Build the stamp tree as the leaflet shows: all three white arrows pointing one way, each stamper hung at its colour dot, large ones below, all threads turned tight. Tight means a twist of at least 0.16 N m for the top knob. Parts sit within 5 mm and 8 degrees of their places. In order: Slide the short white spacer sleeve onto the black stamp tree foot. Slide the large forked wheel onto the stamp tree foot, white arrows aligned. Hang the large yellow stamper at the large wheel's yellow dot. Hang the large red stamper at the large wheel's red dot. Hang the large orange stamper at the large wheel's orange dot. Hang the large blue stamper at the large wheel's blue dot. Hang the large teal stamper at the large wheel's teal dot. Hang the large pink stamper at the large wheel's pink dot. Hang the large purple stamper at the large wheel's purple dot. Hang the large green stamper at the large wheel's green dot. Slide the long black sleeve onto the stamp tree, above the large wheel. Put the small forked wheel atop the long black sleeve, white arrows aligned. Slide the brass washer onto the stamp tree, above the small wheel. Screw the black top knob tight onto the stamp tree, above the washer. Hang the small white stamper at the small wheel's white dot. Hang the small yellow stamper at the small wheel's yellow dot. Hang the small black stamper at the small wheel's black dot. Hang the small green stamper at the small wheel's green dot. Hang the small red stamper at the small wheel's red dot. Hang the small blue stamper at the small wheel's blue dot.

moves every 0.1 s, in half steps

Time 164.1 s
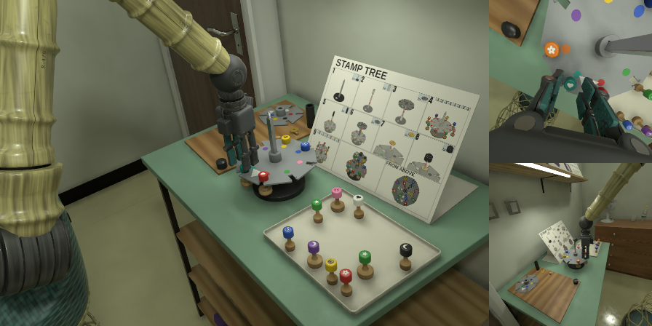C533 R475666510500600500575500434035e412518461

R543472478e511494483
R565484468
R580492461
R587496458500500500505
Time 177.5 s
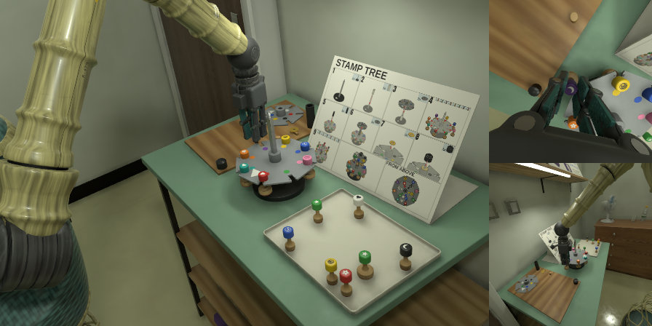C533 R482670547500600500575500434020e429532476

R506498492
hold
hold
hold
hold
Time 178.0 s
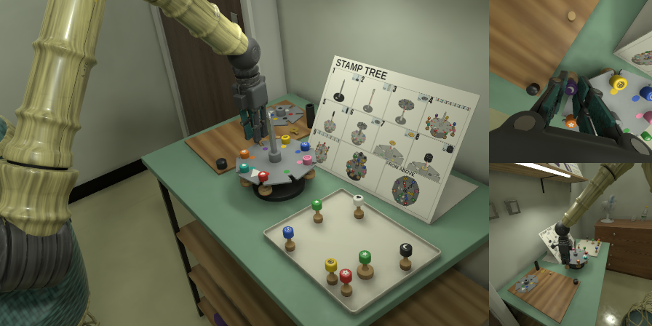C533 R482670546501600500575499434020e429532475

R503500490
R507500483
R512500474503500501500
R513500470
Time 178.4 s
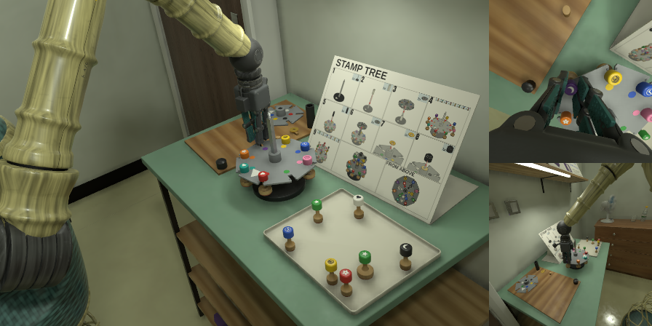C533 R484670542500600501575500434020e431531473

R510500475
R507502483
R504504492
R501508497500500500516
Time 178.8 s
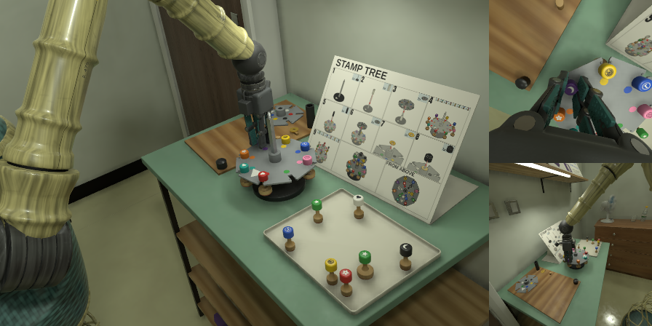C533 R486671539500600501575501434020e433530470

hold
R498502501
hold
hold
hold
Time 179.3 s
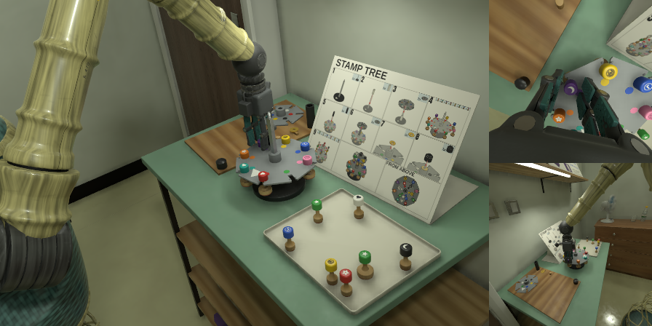C533 R486671539500600501575501434036e433530471

R500484500
R502468499
R509460495
R521464488
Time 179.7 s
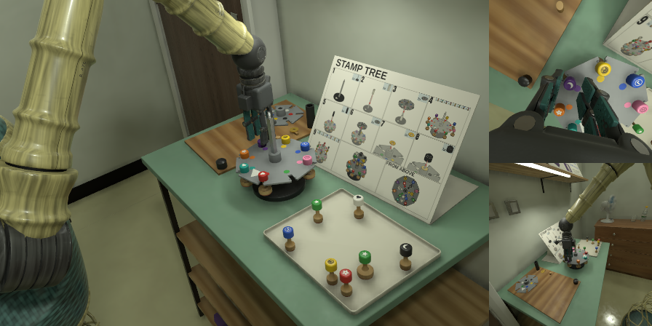C533 R486666538500600501575501434036e432528468

R547476477
R570490463
R583498447498500501500
R584500438498500501504
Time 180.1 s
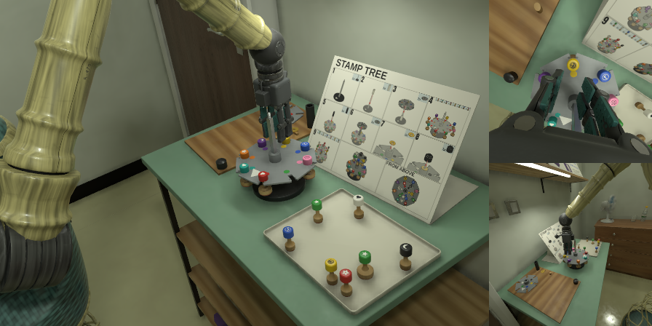C533 R500663530500600500575501434036e439527462

R577498430499500498500
R570500422
R561500415
R553502409
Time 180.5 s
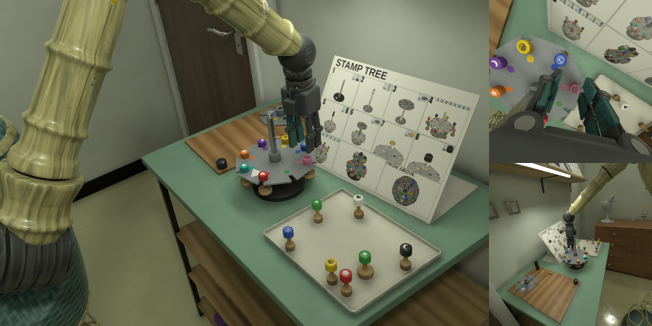C533 R515663513500600501575500434040e449527451

R542504402
R532506399
R526504400
R523506398
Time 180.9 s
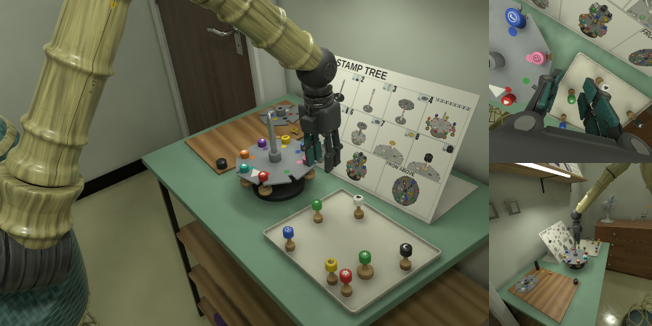C533 R523664491500600501575501434040e454524437

R521506397
R521506397
R523506396
R520506395
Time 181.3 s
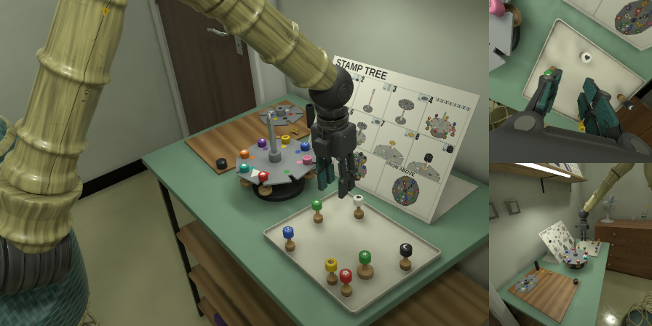C533 R527666468500600501575501434040e457522422

R521506397
R521506397
R521508399
R520512402
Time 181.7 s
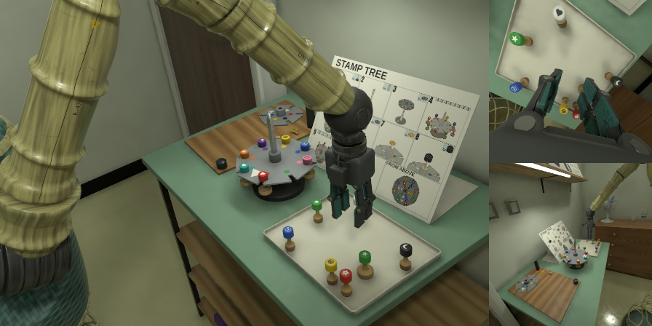C533 R532667445500600501575501434040e459522407

R517518417
R513524440
R506524470
R502518493497500499500
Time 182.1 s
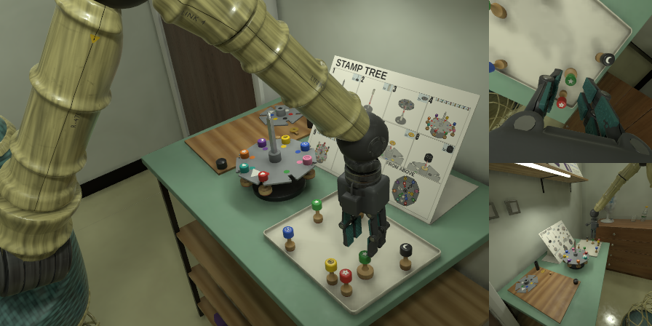C533 R534672432500600501575501434040e462524399

R498510501
hold
hold
hold
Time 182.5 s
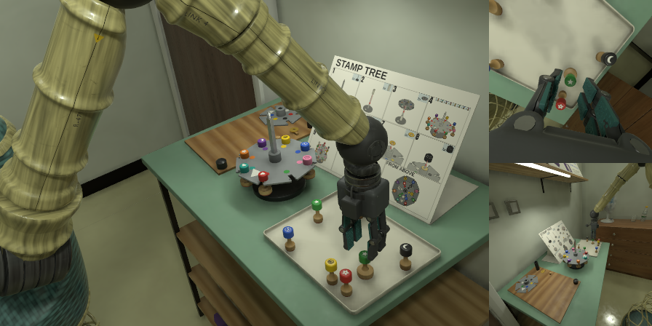C533 R534674431500600500575500434040e463525401

hold
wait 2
R501508502
R501520502
R500528500
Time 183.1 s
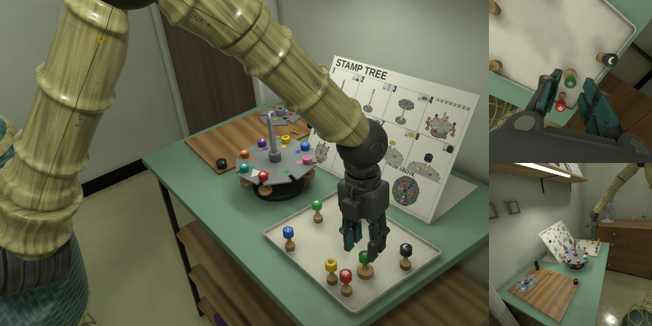C533 R534676432500600500575500434040e464526402

R497532499
R498524501
R500514500
hold
